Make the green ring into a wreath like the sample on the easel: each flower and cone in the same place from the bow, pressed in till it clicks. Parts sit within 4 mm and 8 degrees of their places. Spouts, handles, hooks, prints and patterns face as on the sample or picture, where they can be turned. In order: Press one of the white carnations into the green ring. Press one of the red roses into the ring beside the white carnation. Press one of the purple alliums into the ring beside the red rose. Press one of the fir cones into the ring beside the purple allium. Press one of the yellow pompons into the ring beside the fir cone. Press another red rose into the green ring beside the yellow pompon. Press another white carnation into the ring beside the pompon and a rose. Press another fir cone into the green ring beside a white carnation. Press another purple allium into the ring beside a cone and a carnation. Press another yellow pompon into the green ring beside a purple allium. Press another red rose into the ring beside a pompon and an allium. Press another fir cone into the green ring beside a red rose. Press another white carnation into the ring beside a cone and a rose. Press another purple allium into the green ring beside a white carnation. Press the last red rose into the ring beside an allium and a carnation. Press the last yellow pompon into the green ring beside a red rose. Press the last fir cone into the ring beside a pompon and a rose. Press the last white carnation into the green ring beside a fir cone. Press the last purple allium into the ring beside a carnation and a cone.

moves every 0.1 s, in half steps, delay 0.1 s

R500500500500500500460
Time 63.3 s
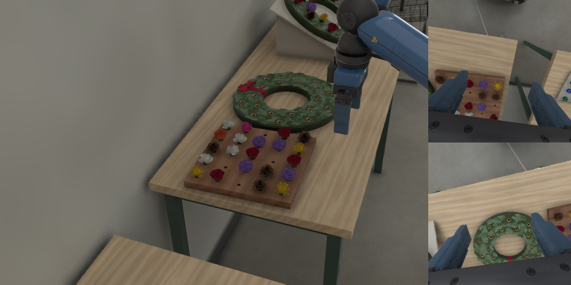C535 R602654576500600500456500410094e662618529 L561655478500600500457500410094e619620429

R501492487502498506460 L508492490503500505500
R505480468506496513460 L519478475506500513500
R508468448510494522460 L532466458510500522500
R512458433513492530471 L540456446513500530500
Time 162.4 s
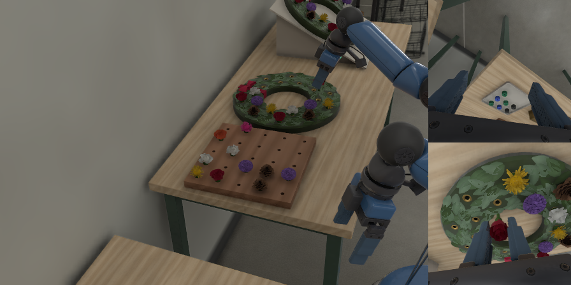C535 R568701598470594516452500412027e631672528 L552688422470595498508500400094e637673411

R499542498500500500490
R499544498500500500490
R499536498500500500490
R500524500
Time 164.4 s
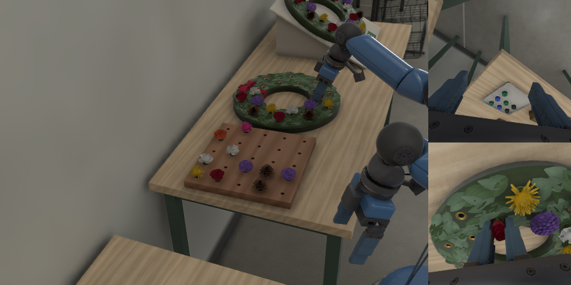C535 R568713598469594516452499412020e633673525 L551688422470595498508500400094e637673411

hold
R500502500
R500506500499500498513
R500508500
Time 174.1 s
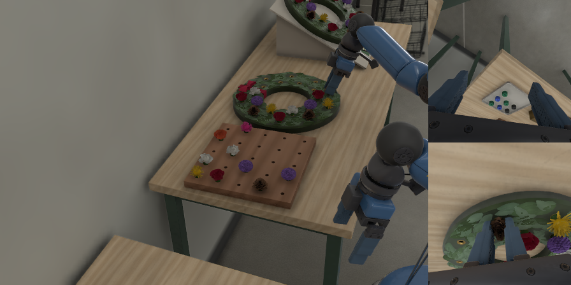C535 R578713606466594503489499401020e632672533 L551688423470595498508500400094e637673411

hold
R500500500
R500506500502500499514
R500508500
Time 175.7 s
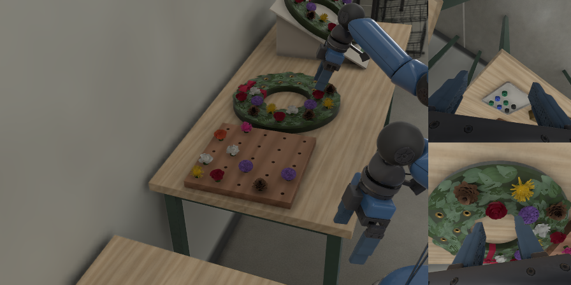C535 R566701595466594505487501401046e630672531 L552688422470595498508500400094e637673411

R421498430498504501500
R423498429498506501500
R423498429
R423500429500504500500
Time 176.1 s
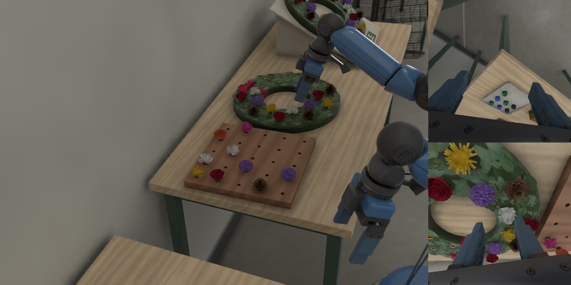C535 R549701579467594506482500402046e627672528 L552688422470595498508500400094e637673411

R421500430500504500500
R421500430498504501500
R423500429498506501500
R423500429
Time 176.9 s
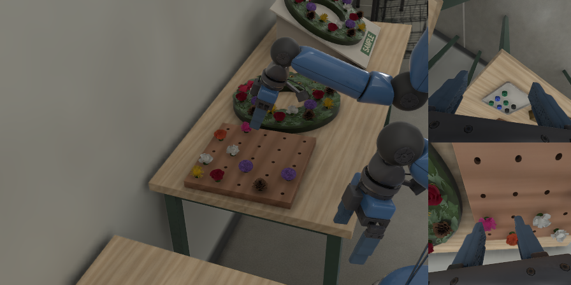C535 R514701548467594509476501403046e610668525 L552688422470595498508500400094e637673411

R425502432500504500500
R441508445500504500500
R459514462
R480510480
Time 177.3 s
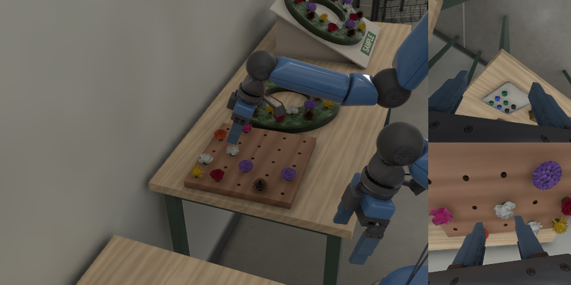C535 R499702534468594510472501404046e597663521 L552688422470595498508500400094e637673411

hold
hold
hold
R500500500
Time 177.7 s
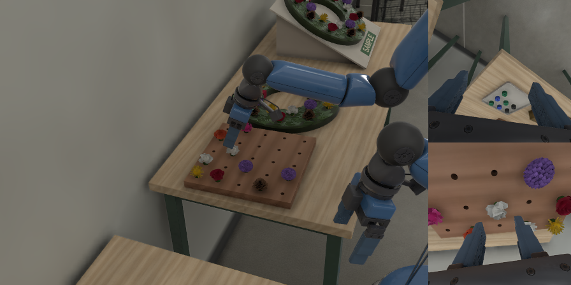C535 R498703533467594510472500404046e595662521 L552688422470595498508500400094e637673411

hold
R500514500
R500538500
R501548502
R501540502
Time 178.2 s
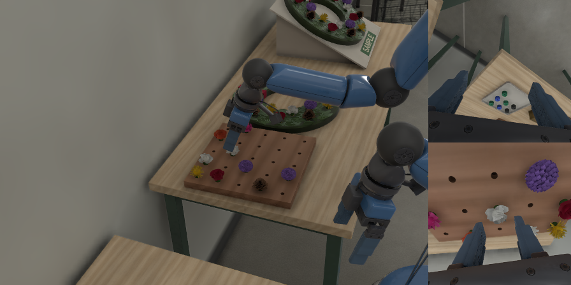C535 R498707533467594510473500404046e596662521 L552688422470595498508500400094e637673411

R500524500
hold
R502500499
R502498499500500500479
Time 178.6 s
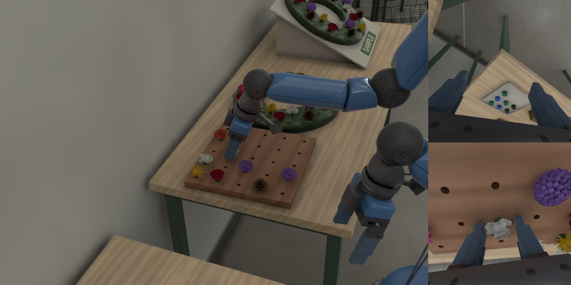C535 R498713533467594510473500404046e596663521 L552688422470595498508500400094e637673411

hold
R500500500
hold
hold
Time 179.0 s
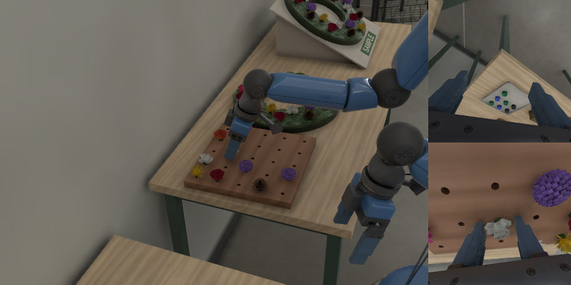C535 R498713533467594510473500404042e596663521 L552688422470595498508500400094e637673411

hold
R500494500
R500472500
R503448505
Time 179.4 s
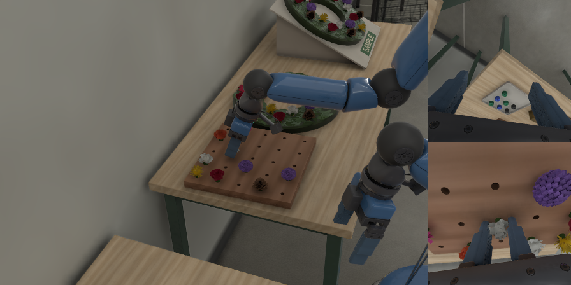C535 R498713533467594510472500404027e596663521 L552688422470595498508500400094e637673411

R521436525500504500500
R540438548500506500500
R557458566500508500500
R566482576500508500500
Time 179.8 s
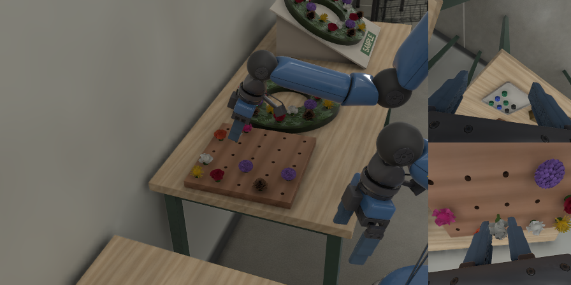C535 R502700538467594510470500405027e599664522 L552688422470595498508500400094e637673411

R569496581500508500500
R569500581500508500500
R567500581500510500500
R567500581502510499500
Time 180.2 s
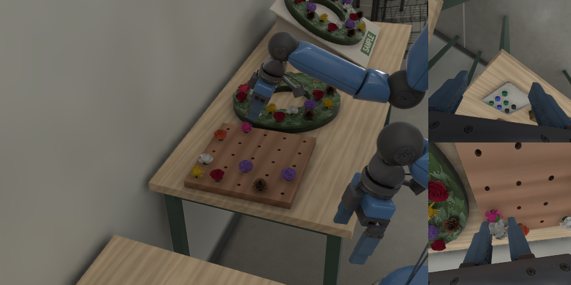C535 R517698555467594512465500406027e609668526 L552688422470595498508500400094e637673411

R568500580502508499500
R568500580500508500500
R569500581500510500500
R569500581501510497500
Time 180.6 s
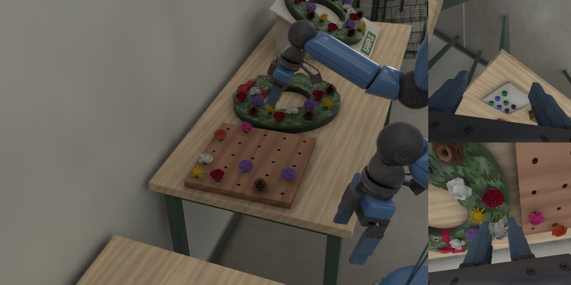C535 R532698573468594514458500409027e617670529 L552688422470595498508500400094e637673411

R568498580502508499500
R568500580500508500500
R568500580500510500500
R567500581502510499500
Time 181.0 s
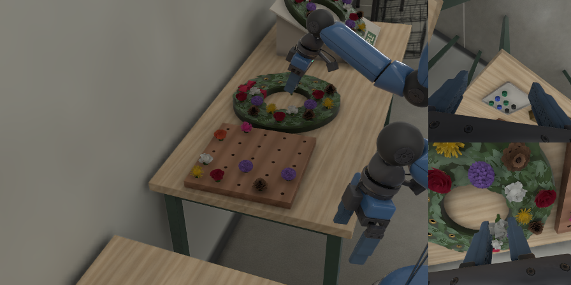C535 R547698591469594516453499412027e622670532 L552688422470595498508500400094e637673411

R567502581502508499500
R564504577502508499500
R552512562500508500500
R537518543500506500500
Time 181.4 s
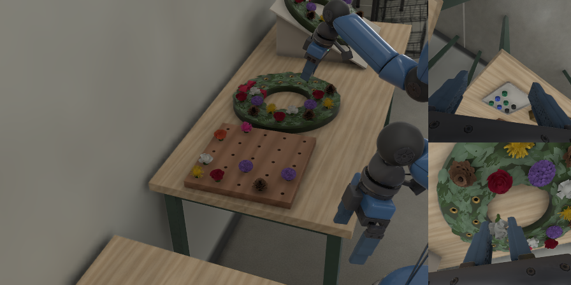C535 R562699608471594518447500415027e624670537 L552688422470595498508500400094e637673411

R520514520
R506506506
hold
hold
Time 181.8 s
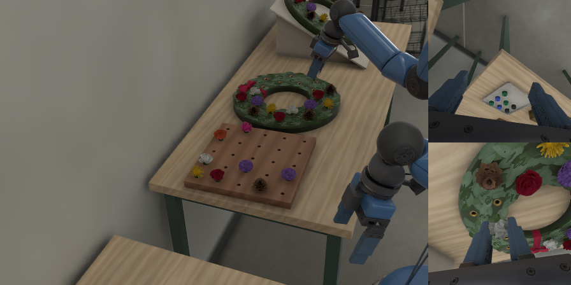C535 R567701614471594519445500417027e625670539 L552688422470595498508500400094e637673411

R500522500
R502542499500500500490
R502544499500500500490
R500536500500500500490
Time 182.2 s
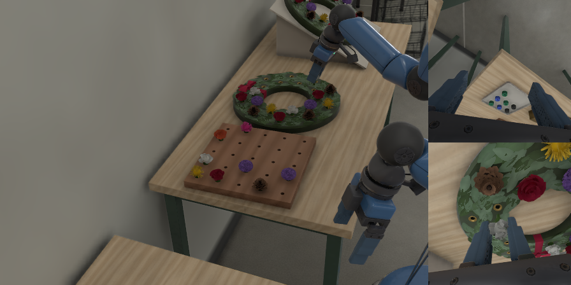C535 R567706614471594519445500417027e626670538 L552688422470595498508500400094e637673411

R500524500
R500514500
R500510500500500500490
R500508500
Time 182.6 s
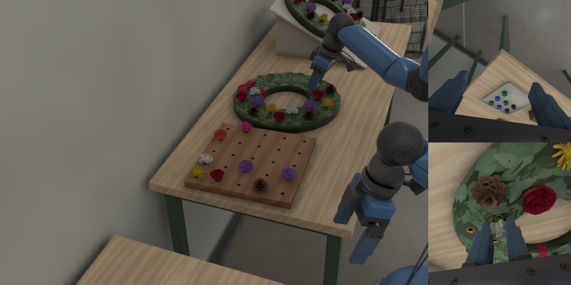C535 R567712614471594519445500417022e626670537 L552688422470595498508500400094e637673411

R500506500
R500508500
R500514500
R500520500500500500490
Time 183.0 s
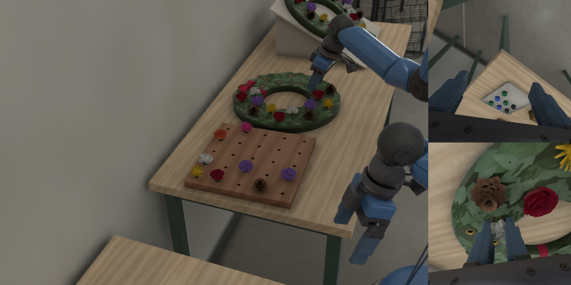C535 R567713614471594519445500417021e626670537 L552688422470595498508500400094e637673411

R500524500
R500530500
R500532500
R500530500
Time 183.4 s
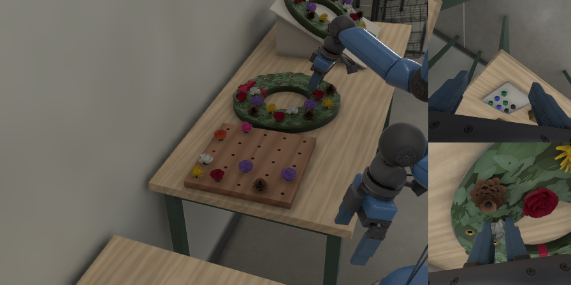C535 R567713614470593520445500417020e627670537 L552688422470595498508501400094e637673411

R500514500
R500500500
R500496500
hold
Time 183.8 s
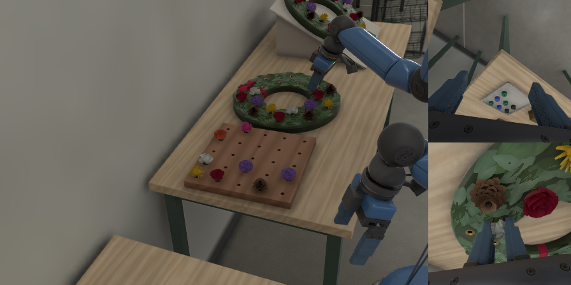C535 R567713614471594519445500417020e627671536 L552688422470595498508500400094e637673411

hold
R500502500
R500506500500500500513
hold
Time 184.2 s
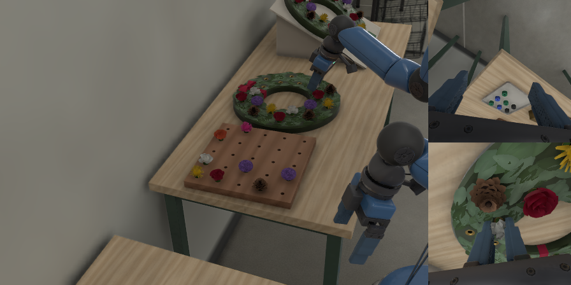C535 R567713614471594519445500417020e627670536 L552688422470595498508500400094e637673411

R500508500
hold
hold
hold
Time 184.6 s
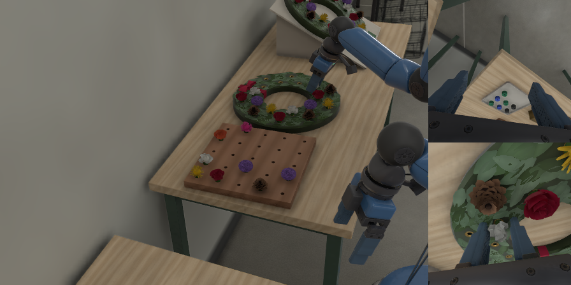C535 R567714614471594519445500417033e627670536 L552688422470595498508500400094e637673411

R502496499500500500513
R499474498
R496450493
R480442470
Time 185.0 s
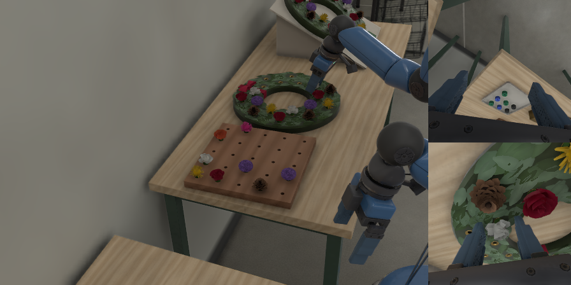C535 R567712614471594519445500417046e626670536 L552688422470595498508500400094e637673411

R465448442500498500500
R454468422
R447486415500498500500
R445496412
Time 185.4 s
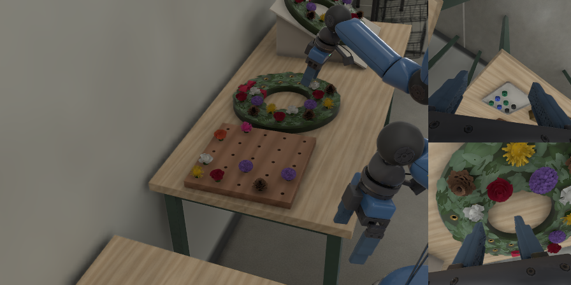C535 R560701603471594519445500416046e626671533 L552688422470595498508500400094e637673411

R446500413500496500500
R446500413
R448500412498498501500
R447500411498498501500
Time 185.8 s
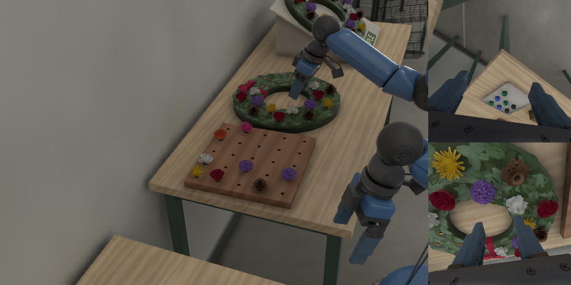C535 R548701583471594519447501415046e626672527 L552688422470595498508500400094e637673411

R446500413498496501500
R446500413
R446500413
R446500413500498500500
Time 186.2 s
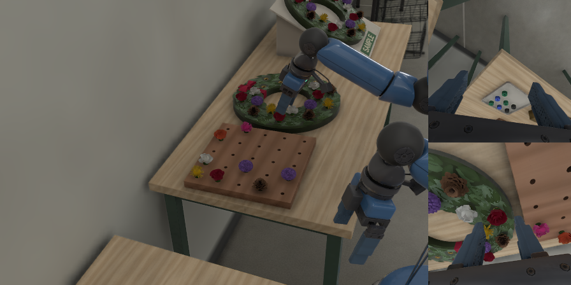C535 R536701564470594518449500414046e623672524 L552688422470595498508500400094e637673411

R446498413500496500500
R448498412
R448500412498498501500
R446500413498496501500
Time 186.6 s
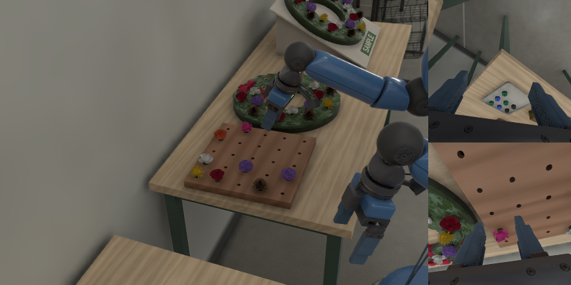C535 R525701545471594518450501414046e617670521 L552688422470595498508500400094e637673411

R446500413
R448500412
R450502416498498501500
R458508432
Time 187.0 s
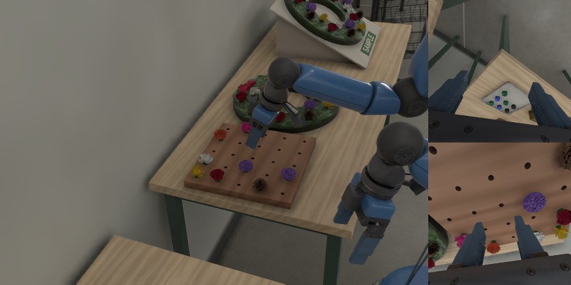C535 R513701525470594517451500413046e607668517 L552688422470595498508500400094e637673411

R471514452499498498500
R486510475
hold
hold
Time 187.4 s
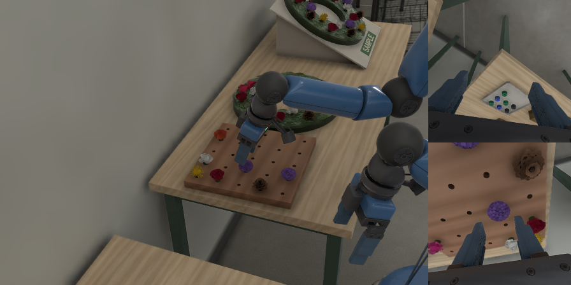C535 R506703514471594517452501412046e601665513 L552688422470595498508500400094e637673411

hold
R500500500
hold
R498514501
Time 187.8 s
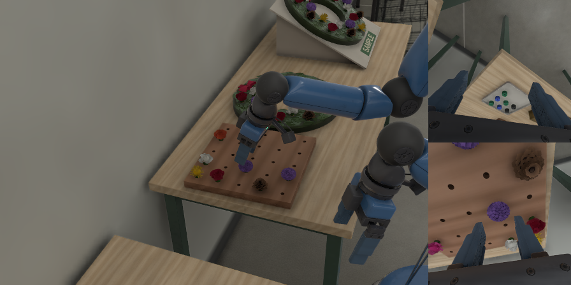C535 R506703514470594516452500412046e601665513 L552688422470595498508500400094e637673411

R498538501
R500548500
R500538500
R500524500
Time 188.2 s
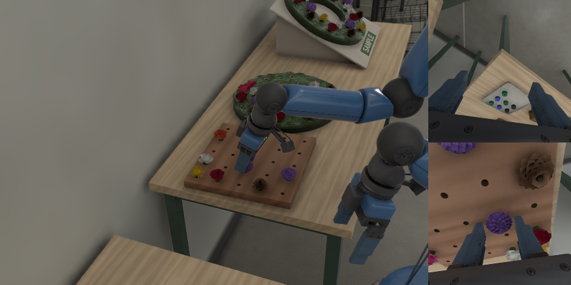C535 R506711514470594516452500412046e602665513 L552688422470595498508500400094e637673411

hold
hold
R502500499501500502479
hold
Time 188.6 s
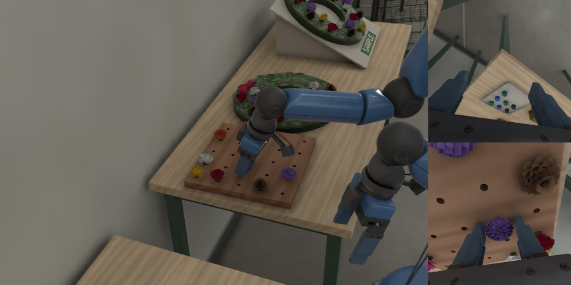C535 R506713514470594516452500412046e602665513 L552688422470595498508500400094e637673411

hold
hold
hold
hold
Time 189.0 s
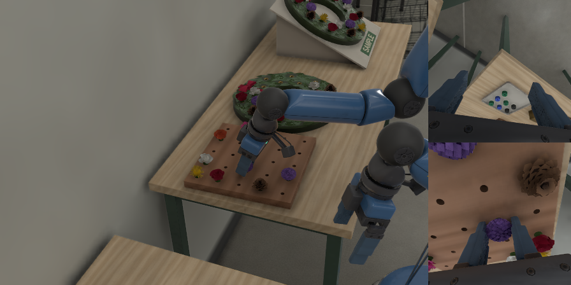C535 R506713514470594517452500412034e603666513 L552688422470595498508500400094e637673411

R501494502
R501472502
R503448505
R515434526500504500500
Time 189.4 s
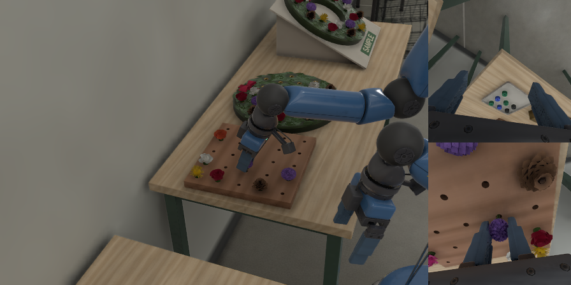C535 R506709514470594517452500412027e603666513 L552688422470595498508500400094e637673411

R530438554499510498500
R545460576499514498500
R550480589500516500500
R553494592500516500500
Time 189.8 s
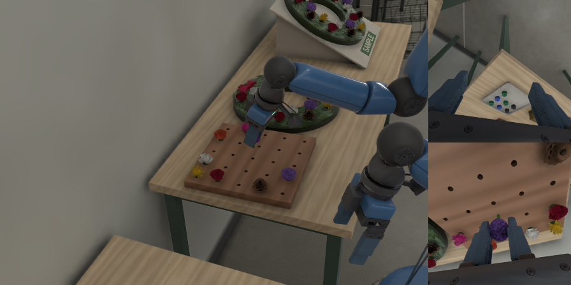C535 R513698527471594518446500416027e605667516 L552688422470595498508500400094e637673411

R553498592500516500500
R553500592502516499500
R553502592502518499500
R553500592500518500500
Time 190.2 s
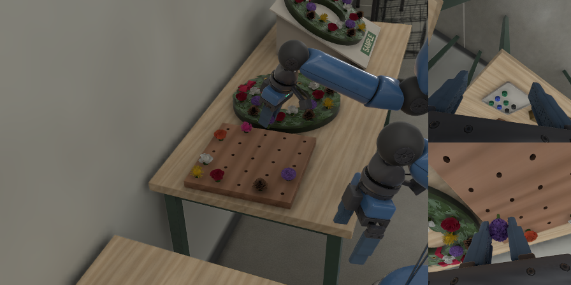C535 R525698548474594522436500423027e613670521 L552688422470595498508500400094e637673411

R554500594500516500500
R554500591502516499500
R553500592502516499500
R553498592502516499500
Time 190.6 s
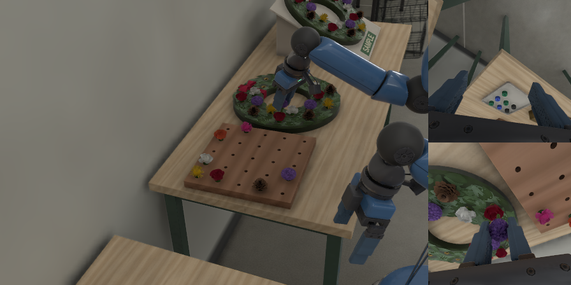C535 R537698568477594525427500432027e619671525 L552688422470595498508500400094e637673411

R553498592502516499500
R553500592500518500500
R553500592501518502500
R554498591503516501500
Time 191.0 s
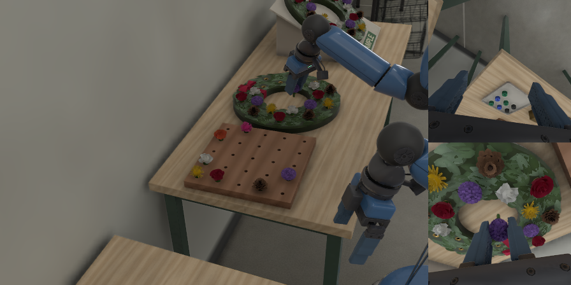C535 R548698589480594527419499442027e621671529 L552688422470595498508500400094e637673411

R554498591502516499500
R553500592500516500500
R553500592500516500500
R553500592502518499500
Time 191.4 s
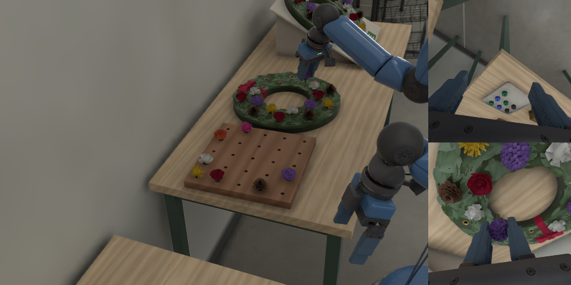C535 R560698609483594530412499452027e621670535 L552688422470595498508500400094e637673411

R551504586502516499500
R540512569502512499500
R529518548502510499500
R515514523
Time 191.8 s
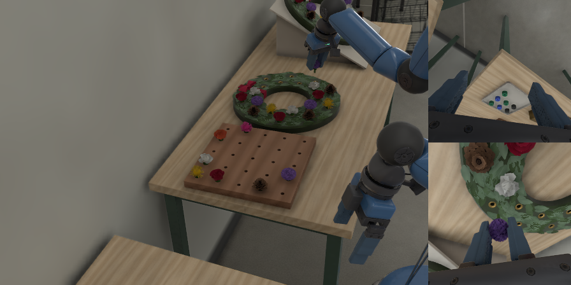C535 R570700626487594532408500462027e621668543 L552688422470595498508500400094e637673411

hold
R500498500500500500500
hold
R500504500
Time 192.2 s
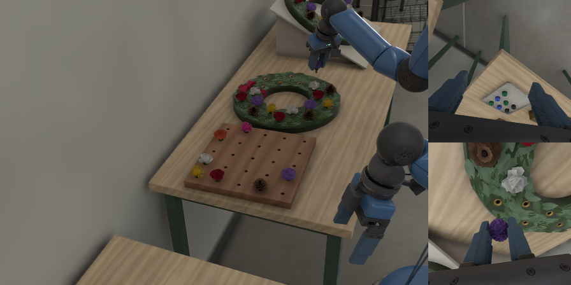C535 R571701628488594532407500463027e621667545 L552688422470595498508500400094e637673411

R499524498
R499542498500500500490
R499544498500500500490
R500536500500500500490
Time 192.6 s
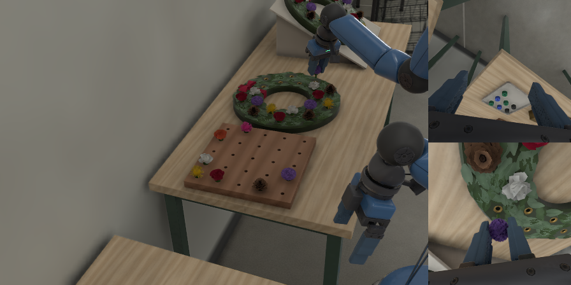C535 R571707628488594532407500463027e621668544 L552688422470595498508500400094e637673411

R502524499
R502514499
R500510500500500500490
R500506500500500500490
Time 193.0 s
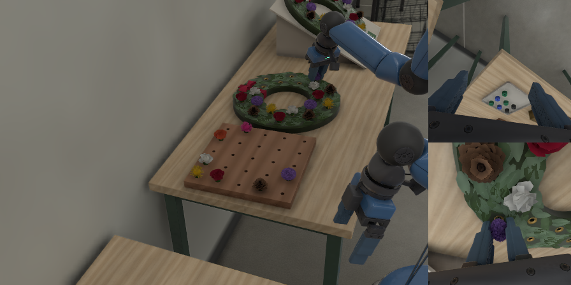C535 R571712628488594532407500463022e622668543 L552688422470595498508500400094e637673411

R500504500
R500508500
R500514500
R500518500
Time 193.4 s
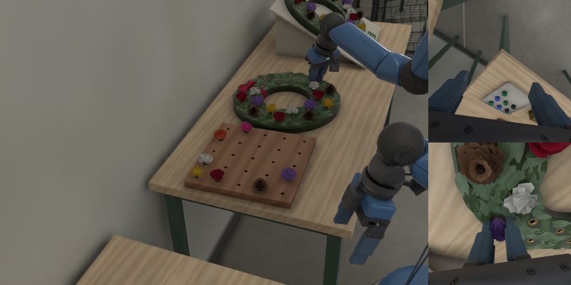C535 R571713628487594532407500463021e622668543 L552688422470595498508500400094e637673411

R500524500
R500530500
hold
R500528500
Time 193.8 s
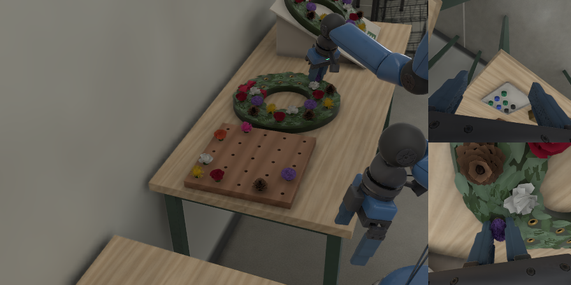C535 R571713628487593533407500463021e622668543 L552688421470595498508501400094e637673411

R502514499
R502498499
R502496499
hold
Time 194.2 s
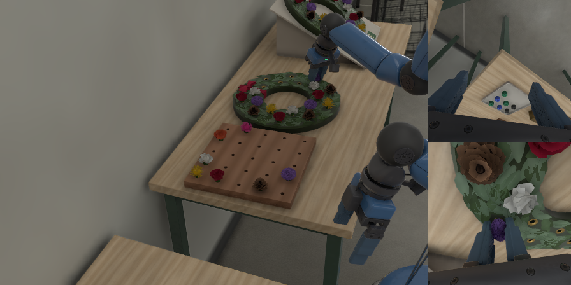C535 R571713628487594532407500463021e622668542 L551688422470595498508500400094e637673411

R500494500
hold
R500496500
R500500500
R500506500500500500513
